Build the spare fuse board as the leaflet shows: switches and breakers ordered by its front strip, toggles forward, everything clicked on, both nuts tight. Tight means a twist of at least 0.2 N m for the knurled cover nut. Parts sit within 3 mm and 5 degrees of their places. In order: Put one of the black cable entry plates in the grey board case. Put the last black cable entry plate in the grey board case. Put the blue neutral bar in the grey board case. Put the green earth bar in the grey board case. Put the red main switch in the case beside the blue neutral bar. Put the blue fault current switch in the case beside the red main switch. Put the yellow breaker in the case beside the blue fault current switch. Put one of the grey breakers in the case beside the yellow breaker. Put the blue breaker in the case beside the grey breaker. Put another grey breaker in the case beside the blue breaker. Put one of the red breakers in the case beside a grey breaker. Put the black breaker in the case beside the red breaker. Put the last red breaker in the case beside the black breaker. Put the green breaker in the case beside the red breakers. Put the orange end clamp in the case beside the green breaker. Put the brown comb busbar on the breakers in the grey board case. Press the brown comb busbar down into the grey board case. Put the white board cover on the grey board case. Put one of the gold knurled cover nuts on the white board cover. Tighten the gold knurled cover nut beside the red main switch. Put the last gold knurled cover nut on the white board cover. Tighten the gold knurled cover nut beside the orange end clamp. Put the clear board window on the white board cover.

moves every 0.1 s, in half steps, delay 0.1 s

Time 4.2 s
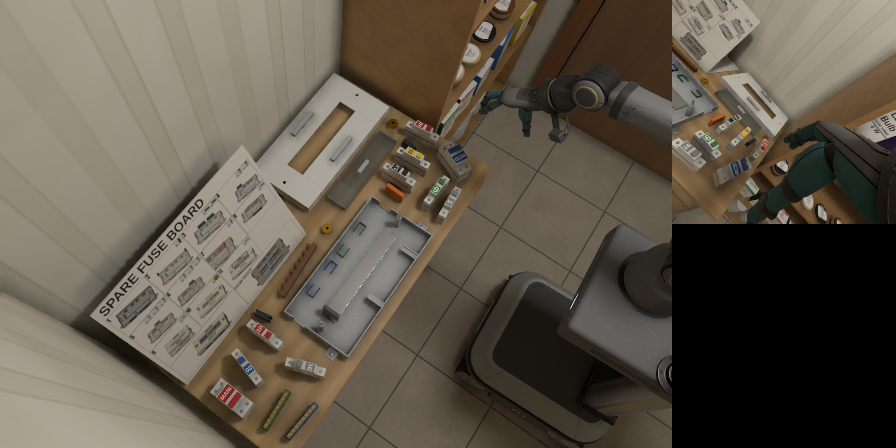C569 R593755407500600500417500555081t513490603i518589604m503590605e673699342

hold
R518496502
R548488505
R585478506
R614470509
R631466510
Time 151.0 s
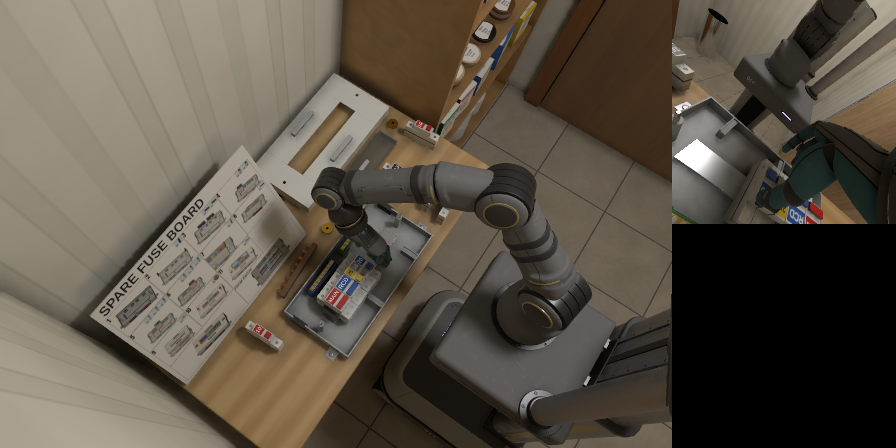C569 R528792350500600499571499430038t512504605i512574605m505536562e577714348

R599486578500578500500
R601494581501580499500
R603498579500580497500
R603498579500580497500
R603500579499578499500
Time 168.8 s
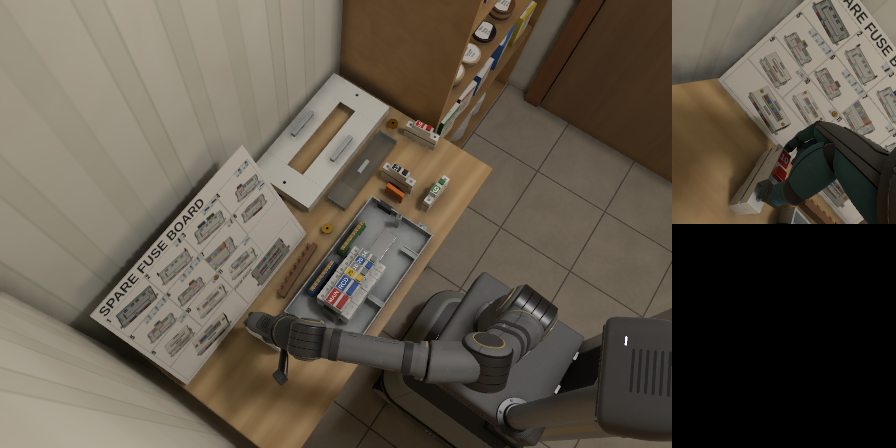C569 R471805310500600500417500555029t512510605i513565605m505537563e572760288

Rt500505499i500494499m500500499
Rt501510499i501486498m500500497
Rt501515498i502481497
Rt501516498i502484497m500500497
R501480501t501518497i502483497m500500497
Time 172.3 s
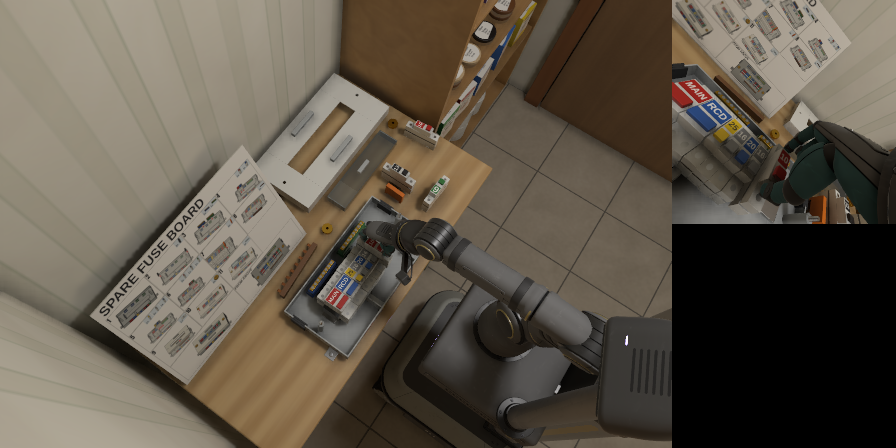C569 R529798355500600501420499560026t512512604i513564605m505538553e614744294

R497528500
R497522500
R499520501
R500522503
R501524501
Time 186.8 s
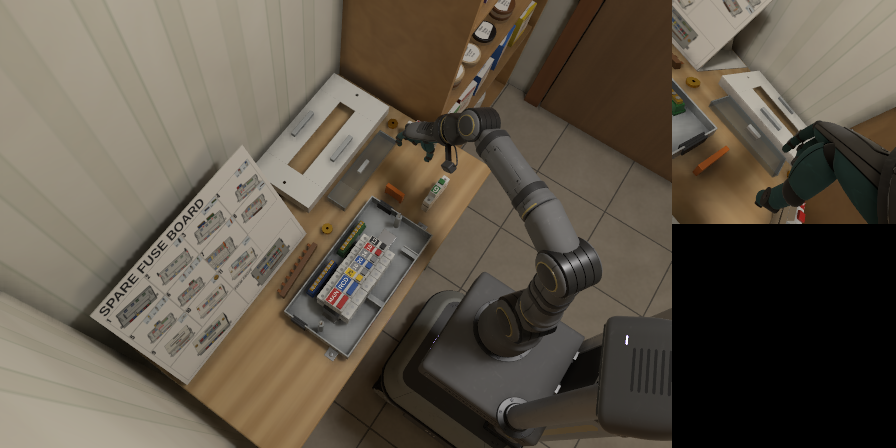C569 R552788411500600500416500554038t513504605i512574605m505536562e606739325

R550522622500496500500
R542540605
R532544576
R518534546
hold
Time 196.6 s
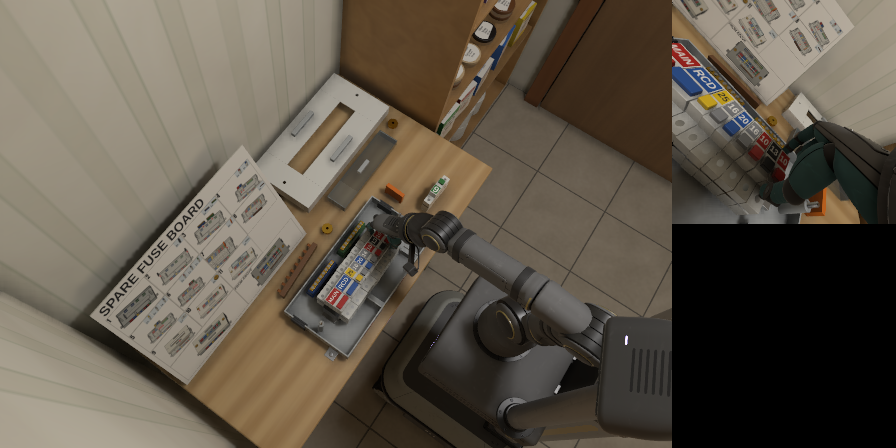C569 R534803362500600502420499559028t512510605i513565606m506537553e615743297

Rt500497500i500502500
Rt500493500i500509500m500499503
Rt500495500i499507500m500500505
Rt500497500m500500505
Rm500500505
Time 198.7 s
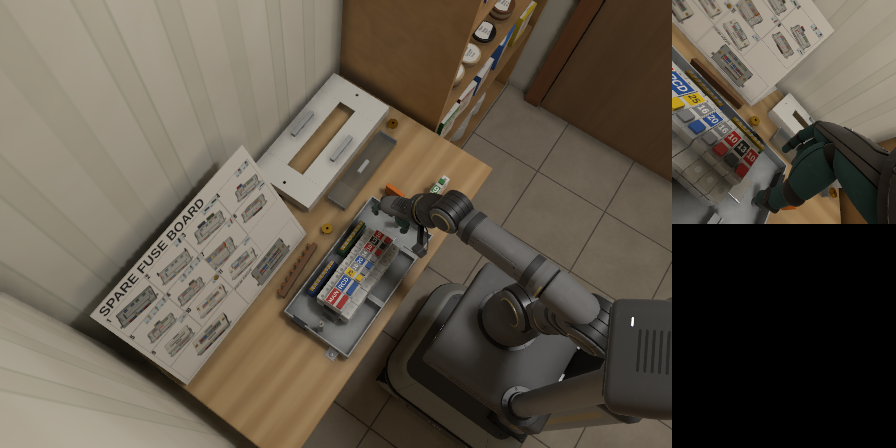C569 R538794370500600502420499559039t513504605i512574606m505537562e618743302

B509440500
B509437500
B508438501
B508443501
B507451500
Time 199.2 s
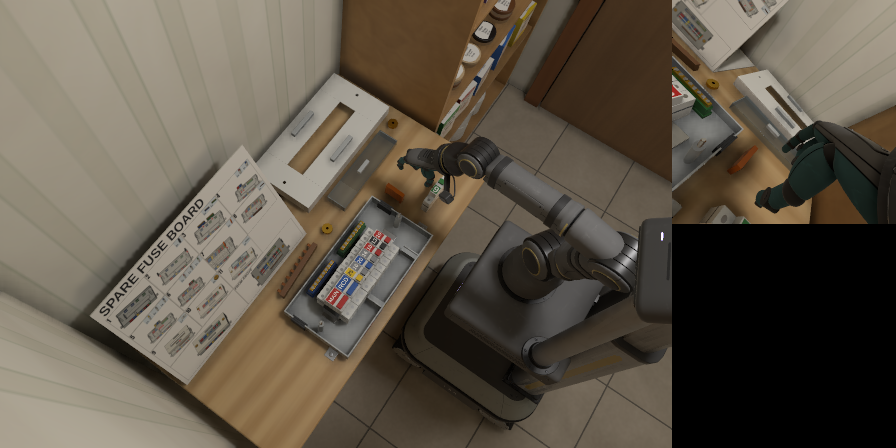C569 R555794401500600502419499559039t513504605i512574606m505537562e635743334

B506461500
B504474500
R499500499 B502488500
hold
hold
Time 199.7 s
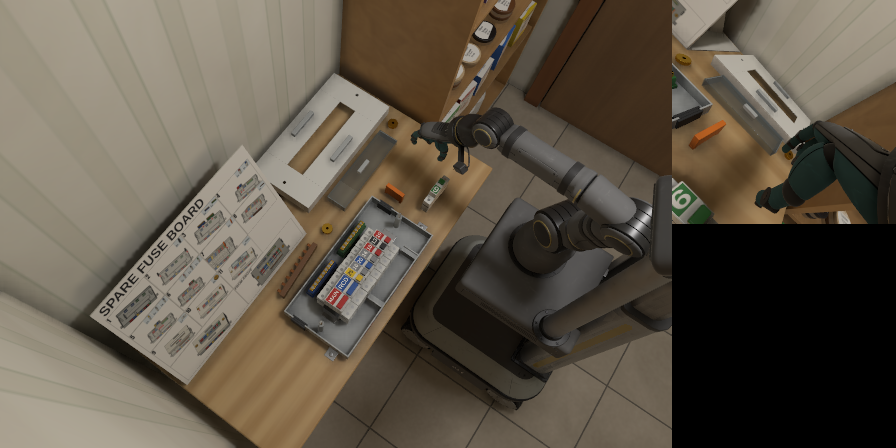C569 R560794412500600502420499559039t513504605i512574606m505537562e641743345

hold
hold
R503500492500476500500
R508502482500452500500
R512502475497432500500
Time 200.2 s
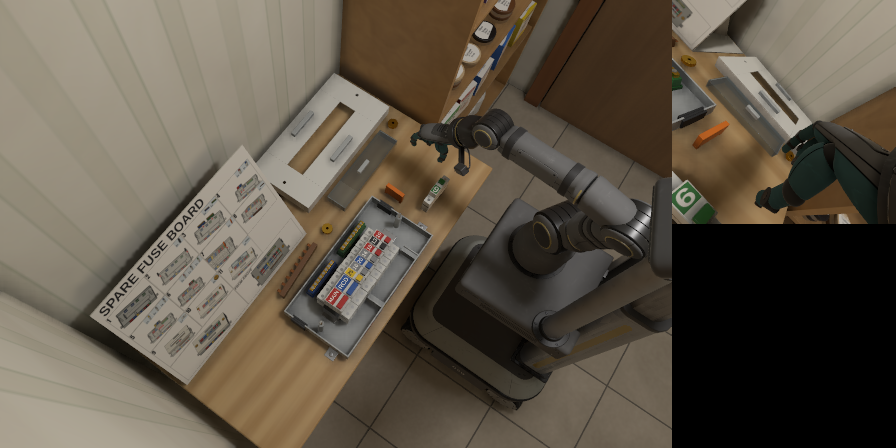C569 R560794411500600502416499555039t513504605i512574606m505537562e641743345

R513502472497424500500
R513502472497420500500
R513502469500418500500
R513502469500418500500
R513502469500420500500
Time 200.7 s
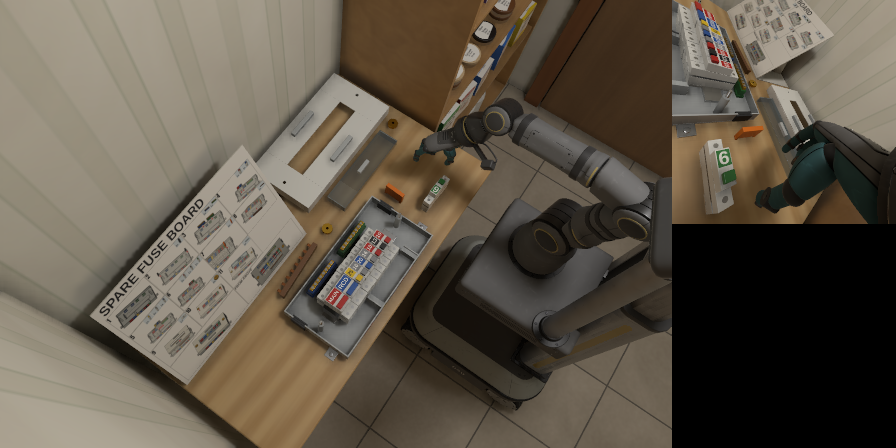C569 R563794405500600501400500506039t513504605i512574606m505537562e647742353

R514502471499420499500
R514502471499420499500
R514502471499420499500
R513502469497420500500
R513502469499420499500
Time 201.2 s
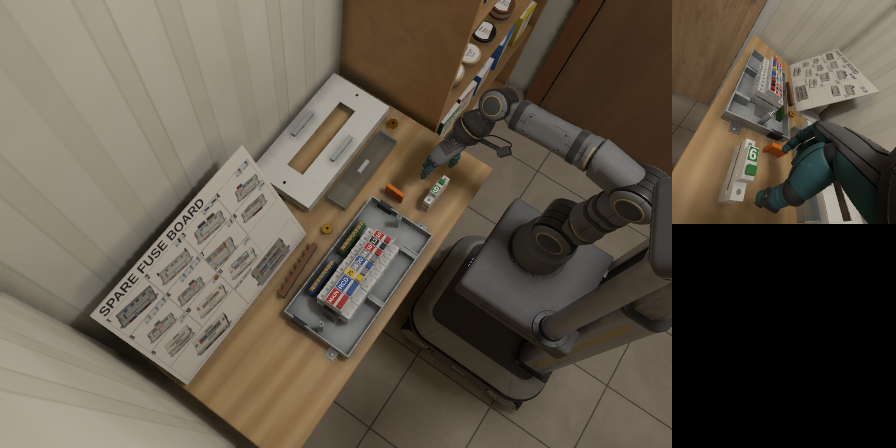C569 R566794398500600501411500454039t513504605i512574606m505537562e646740360

R513502472499424499500
R509502481499444499500
hold
R502500496499486499500
hold
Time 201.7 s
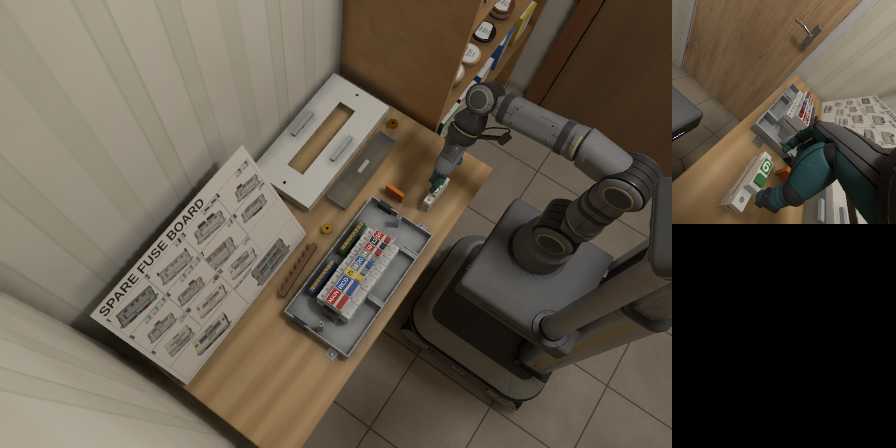C569 R568795394500600500437500423039t513504605i512574606m505537562e641739366

hold
hold
R499522501
R499544501
R500560500
R501558501501500501500
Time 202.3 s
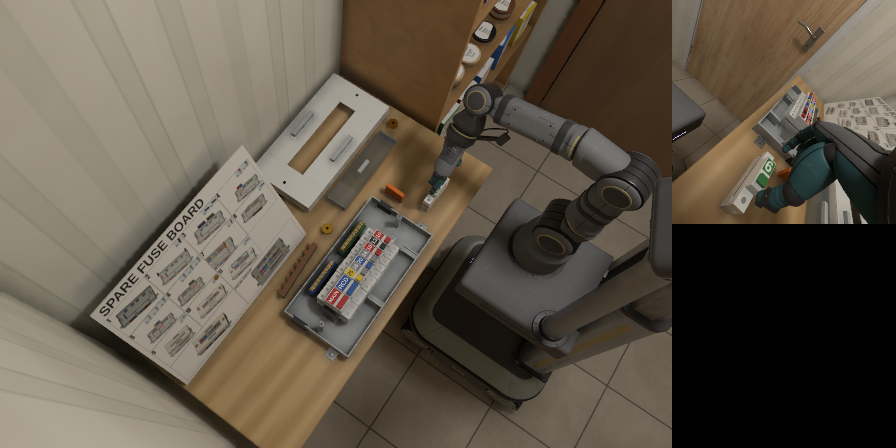C569 R568797394501600500438500422039t513504605i512574606m505537562e640739366

R501542501
hold
hold
hold
hold
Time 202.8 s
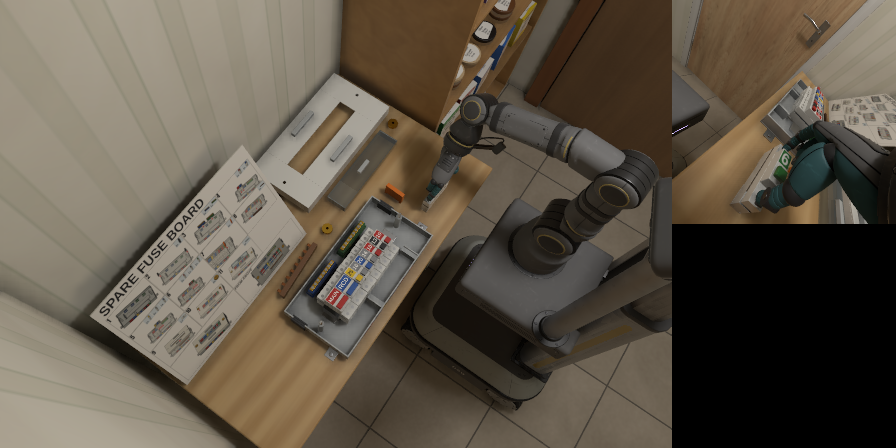C569 R568805394500600501438500422039t513504605i512574606m505537562e639739367

Rt500501500i500499500
Rt500504500i500497500
hold
Ri500497500
Rt500503500i500496500
Rt500503500
Rt500503500i500496500
Rt500504500i500495500
Rt500504500i500495500
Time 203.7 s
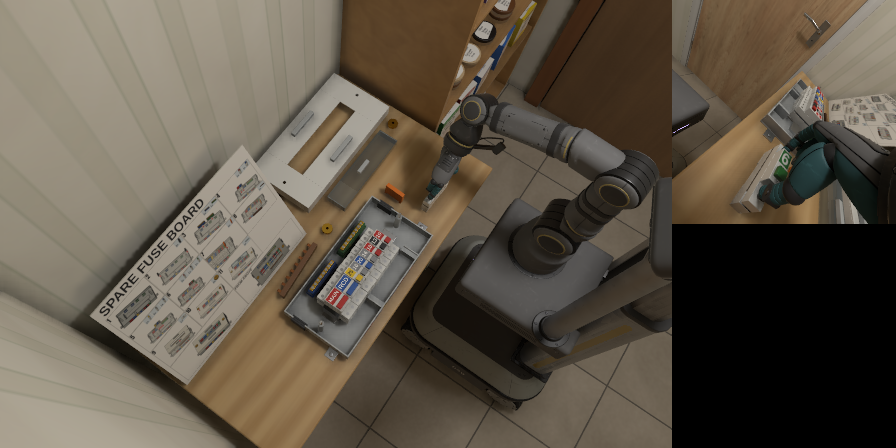C569 R568805394500600501438500422029t513510605i512567606m505537562e639739367

Rt500504500i500499500
Ri500496499
Rt500510499i501490498m500500498
Rt501515498i502483497m500500497
Rt501516497
R499494501t501518497i502483497m500500497
R499468501m500500497
R499434501t501517497
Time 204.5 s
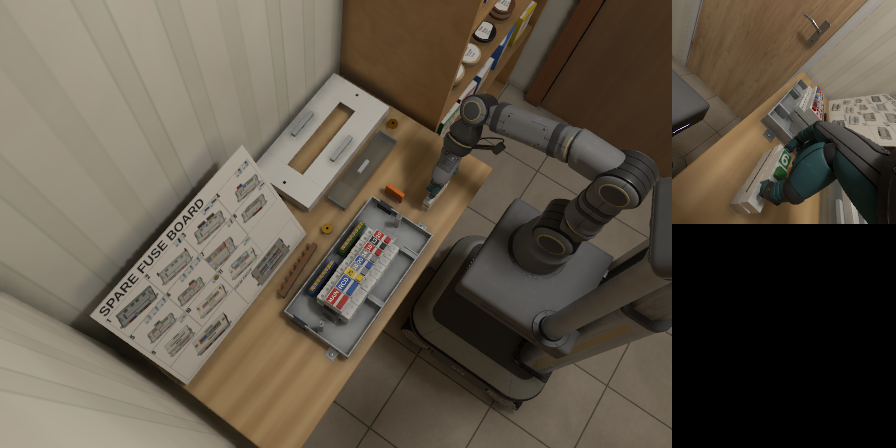C569 R568805394500600501438501422026t513512605i513565605m506537559e639739367

R500398503m500500497
R499376501499502499500
R490378493499522499500
R481396482499544499500m500500498e523504468
R465424467499566501500
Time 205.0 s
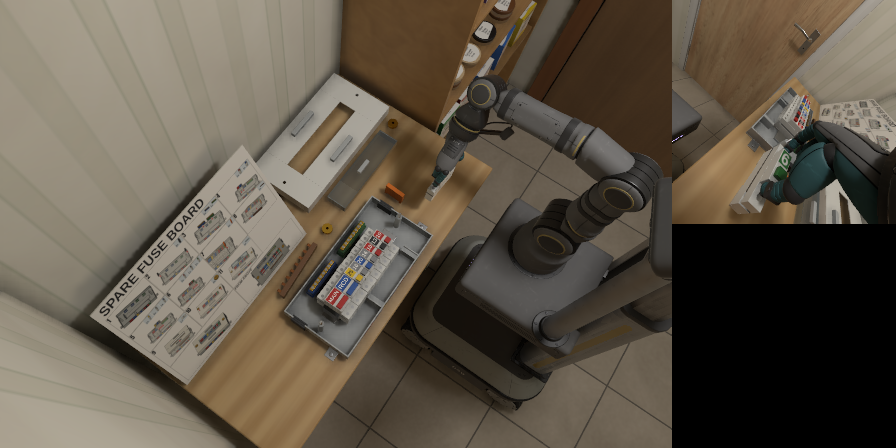C569 R567787393500600501436501423026t513513605i513565605m506537555e641739365

R451448455499578501500
R441468445499582501500m500501499
R436482442499584501500
R435490441500586503500
R433496439500586503500
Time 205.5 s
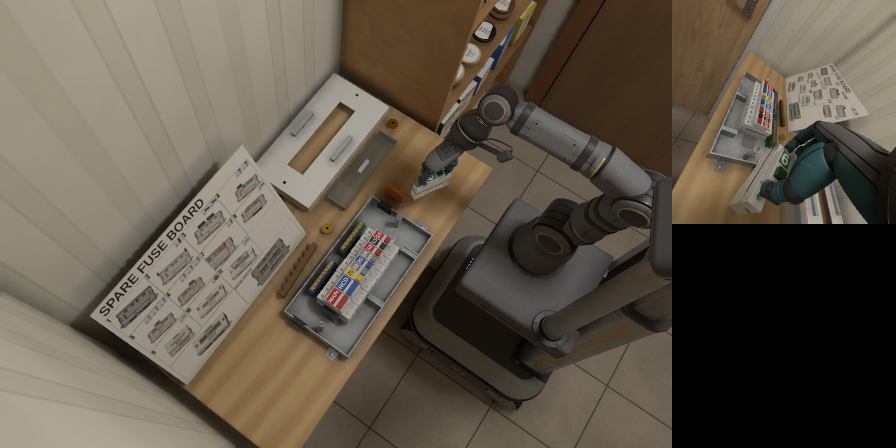C569 R558777385501600500407501463026t513513605i513565605m506538553e647740357

R433502439500586503500
R432506440500586503500e477512448
R432514440500586503500e463514445
R436526445500584503500
R448550455500578503500e457512456
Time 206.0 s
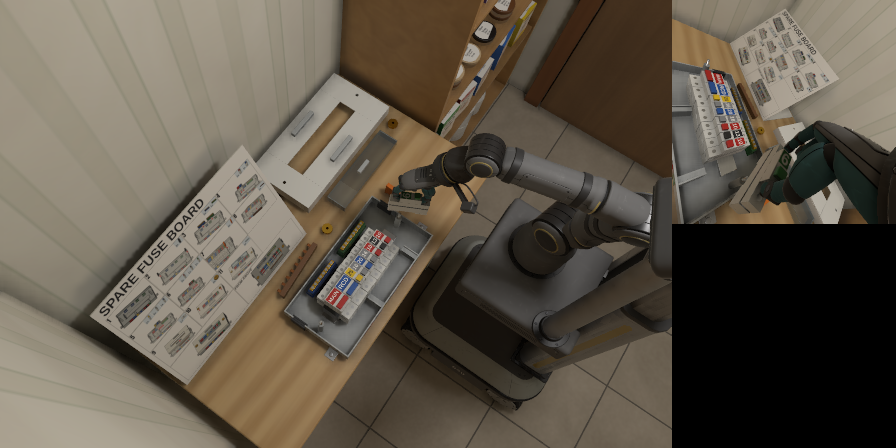C569 R545777373501600500402501520026t513513605i513565605m506538553e645743348

R462572467500566503500e466508474
R478586482500544503500e481502491
R489586491
R496562498
hold
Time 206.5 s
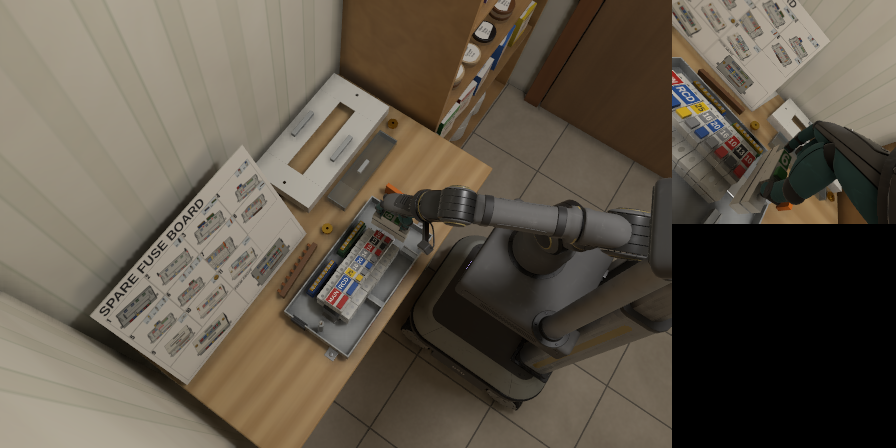C569 R538790366500600500418500557026t513513605i513565605m506538553e639744343

hold
hold
hold
R501500501
R501502501
R499510499500502497500
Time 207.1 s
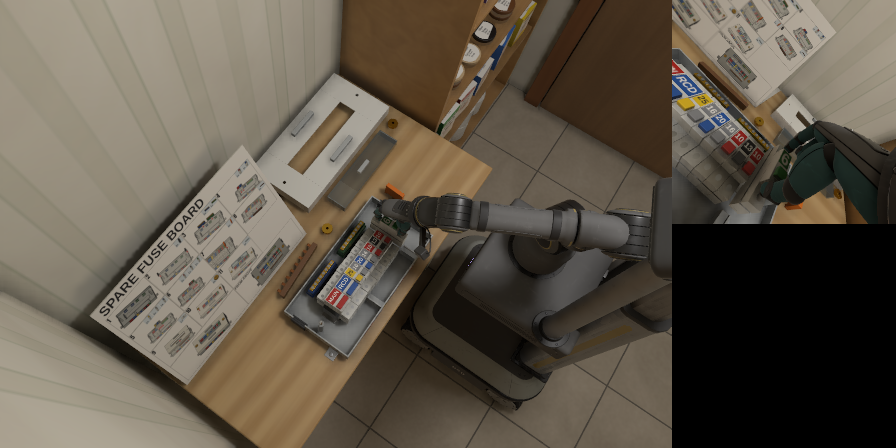C569 R538794366499600500419499558026t513513605i513565605m506538553e639744342

R494518497502504496500
R494526497503504494500
R496532498
R497530500
R499528499
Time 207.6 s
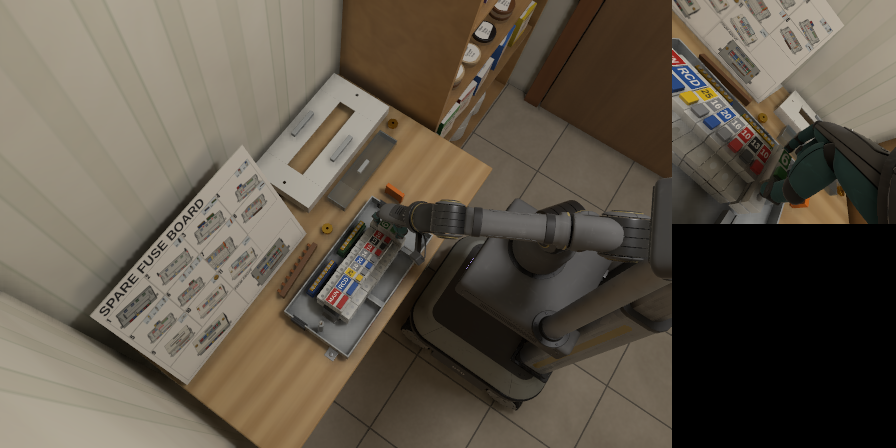C569 R537799365502600501420501560026t513513605i513565605m506538553e637744342

R499522501
R499520501e498496507
R500522503e498496510
R500524500
R501524501
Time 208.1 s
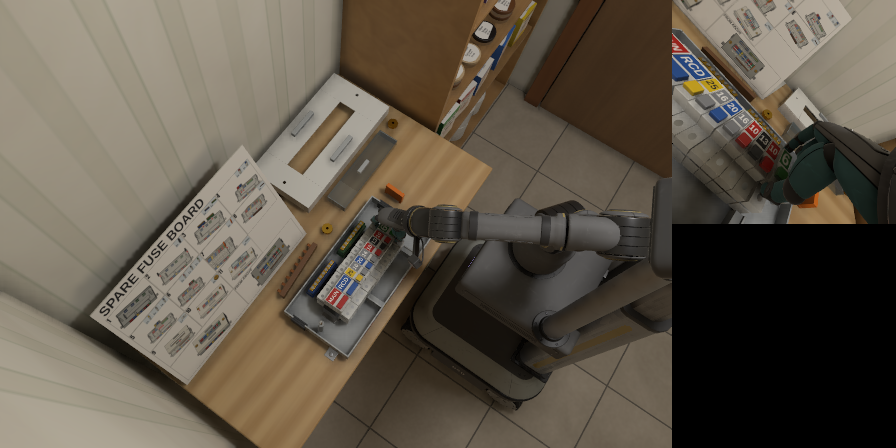C569 R537803365501600501420500560026t512513604i513565605m506538553e636744343

R501526501
hold
R501516501
R501504501499500499500
R501492501
R501490501
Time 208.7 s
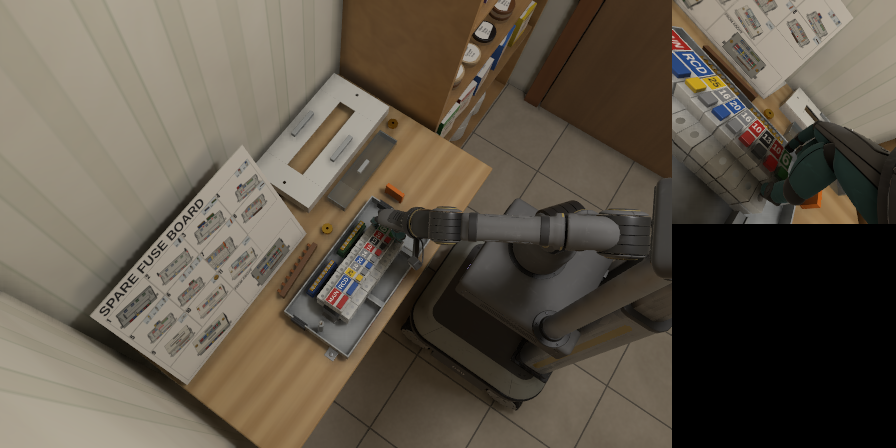C569 R537804365501600501420500559026t512512604i512564605m506538553e636744343

R500490503
hold
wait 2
Rt501509499i501491499
Rt500501500i500501500
R501494501t500499500
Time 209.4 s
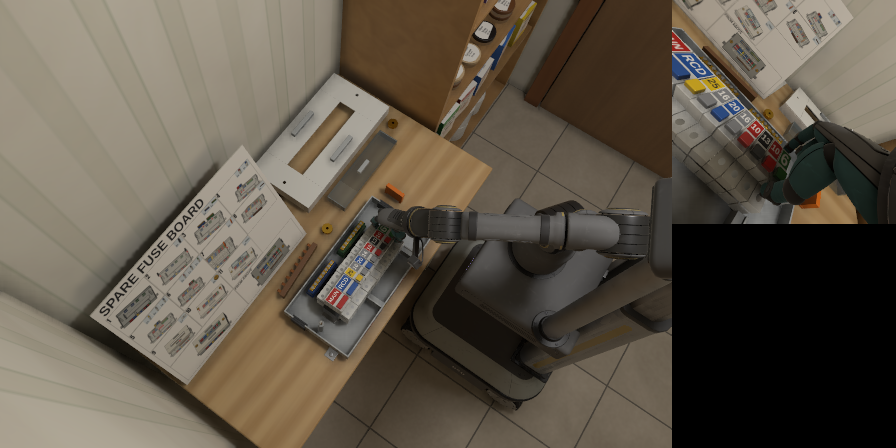C569 R537804365501600501420501559027t513512605i513565606m506538553e636744343

Rt500499500i500502500
Rt500498500i500502500
Rt500497500i500502500
Rt500493500i500507500m500499503
Rt500495500m500499506
R500500503m500498506
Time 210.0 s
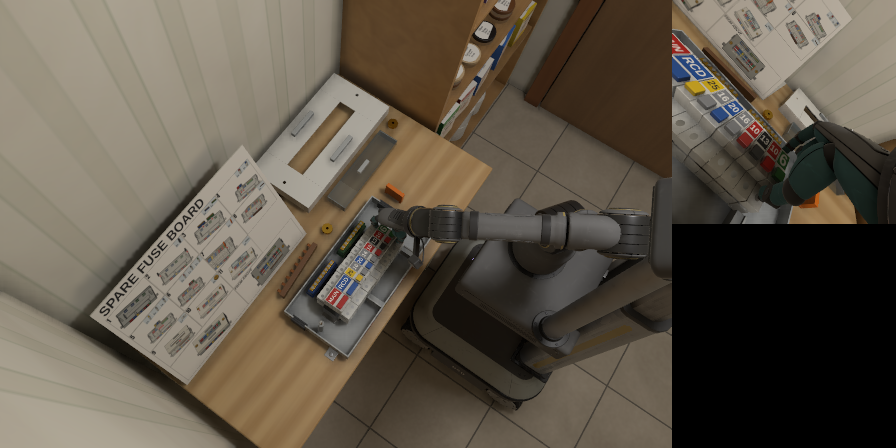C569 R537803365501600501420501559033t512508605i513569606m506538553e636744343

Rm500500505
R500484503m500500504
R500458503
R505434520496500504500
R513426550488502508500
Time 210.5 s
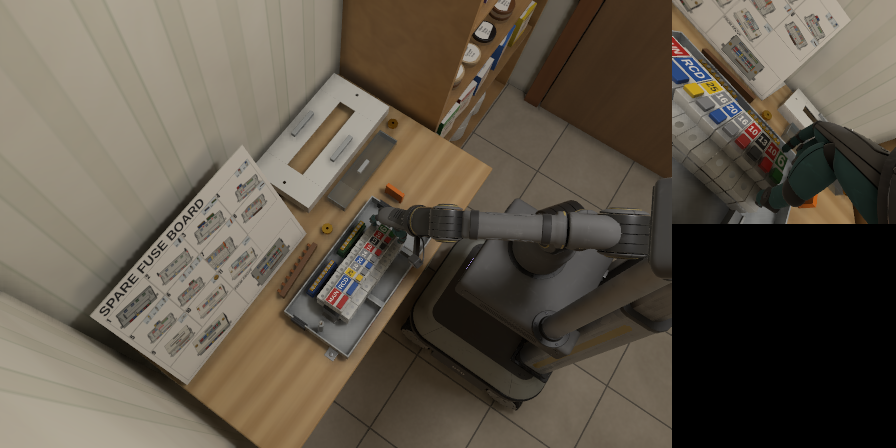C569 R537801365501600501420501559038t512504605i513574606m506536561e636744343

R520436584482504513500
R528458613477506516500
R530486627475506517500
R532510633477506519500
R529538614479504516500
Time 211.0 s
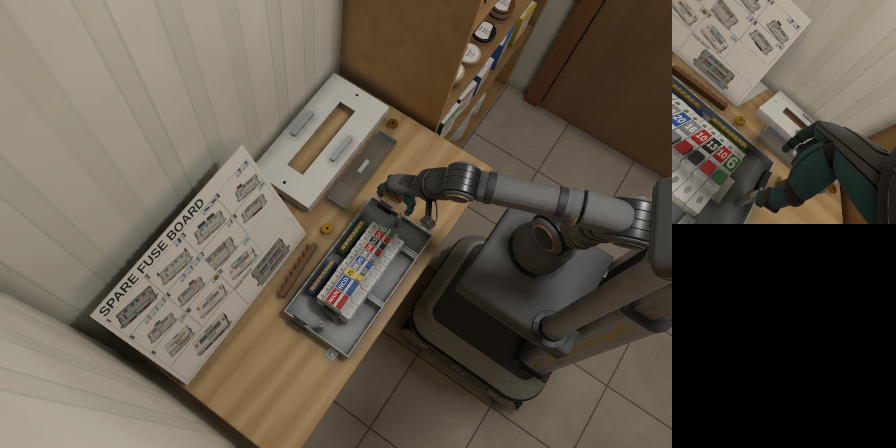C569 R541790382492599488421501561038t512504605i513574606m506536562e642742350

R522566580485504514500
R512570546491502508500
R506552519496502504500
hold
hold
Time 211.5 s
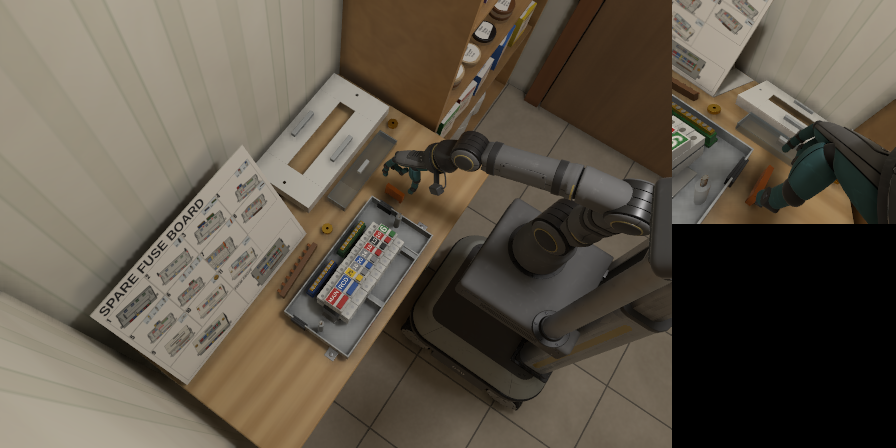C569 R544800394485597480422500563038t512504605i513574606m506536562e642740354

hold
hold
R500500503
R500512503t500498500i500503500
R497534503499500501500
R497552503t500498500i500502500
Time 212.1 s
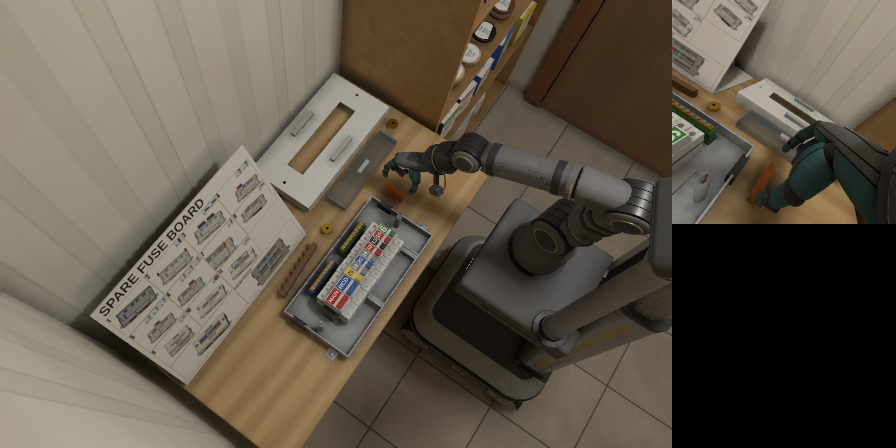C569 R544801395484597480422500563039t512504605i513575606m506536562e642740355

R497560503
R500552503
hold
hold
hold
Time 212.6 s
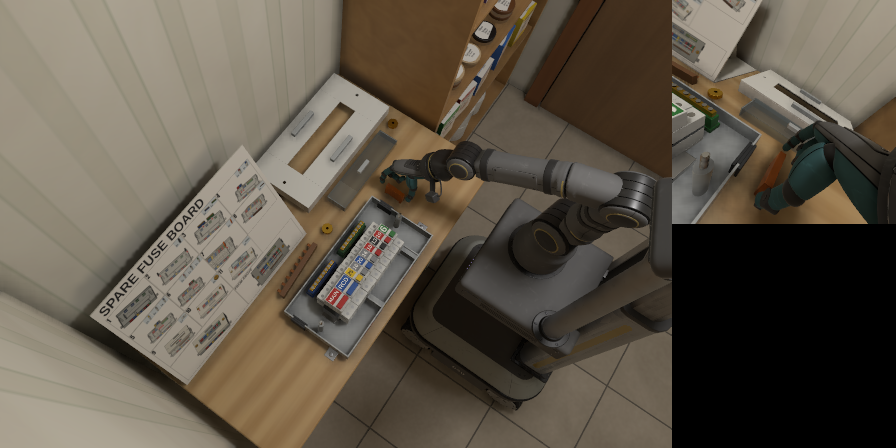C569 R544811395484596479422500563041t512502605i513577606m506536562e640740358

R500502500
hold
hold
Rt500504500i500496500
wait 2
Rt500503500i500496500
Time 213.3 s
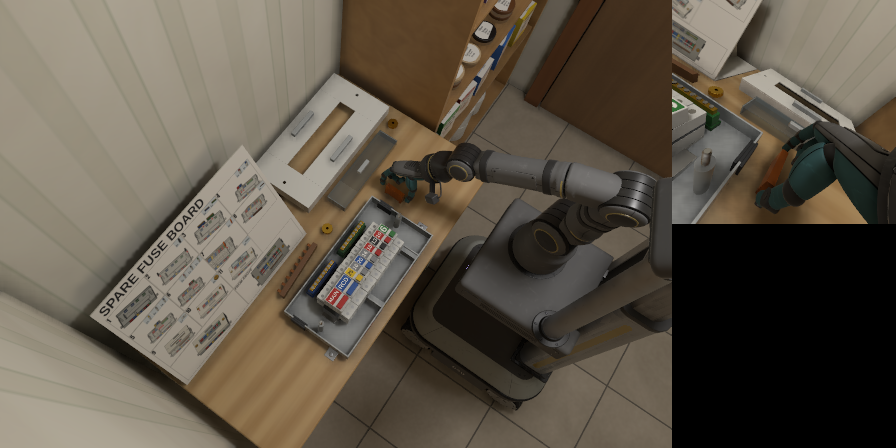C569 R544812395484596479422500563038t512505605i513574606m506536562e639740358

Rt500503500i500496500
hold
Rt500503500i500496500
Rt500503500i500496500
Rt500503500i500495500
Rt501500500i500499500
Rt501506499i501494499
Rt501513498i501488498m500500497
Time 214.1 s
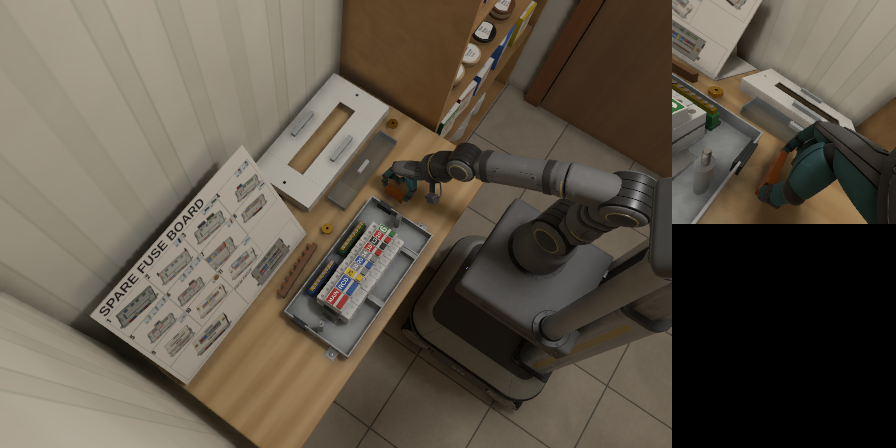C569 R544812395484596479422500563030t513509605i513567606m506536562e639740358

Rt501517498i502484497
hold
R500482503t501518498i502483497m500500497
R500450503i501483497
R500410503m500500497
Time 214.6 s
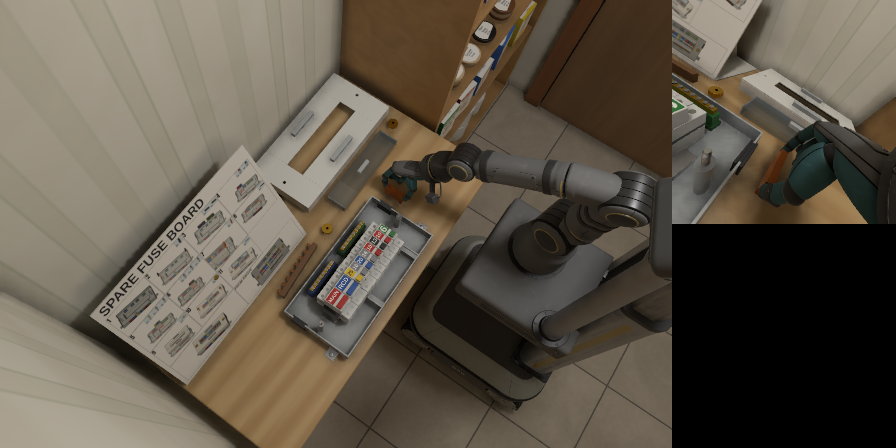C569 R544811395484596479422500563028t513511604i514566605m506536559e640740358

R500378503m500500497e515508470
R498370483500498500500
R491384449500496500500
R485418410500494500500m500501498
R481456379500492500500
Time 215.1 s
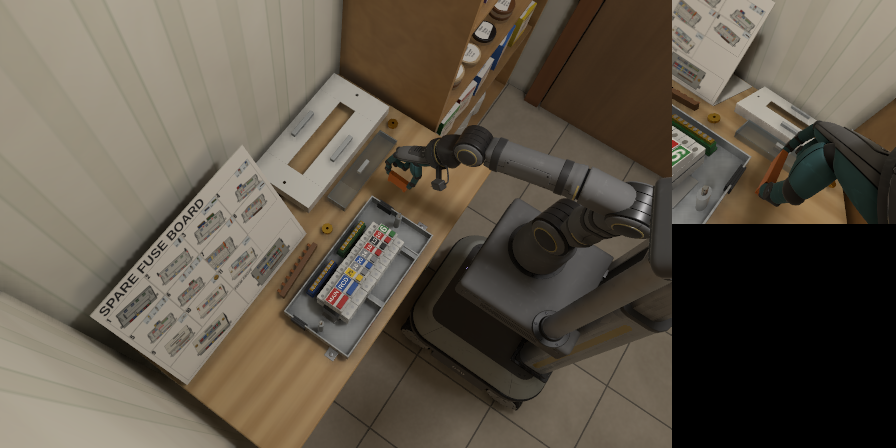C569 R543791392484596480422500563028t513511605i513566605m506536555e643741352

R481494376
R486528396499494499500
R490538430
R496530463
R496516484499498501500
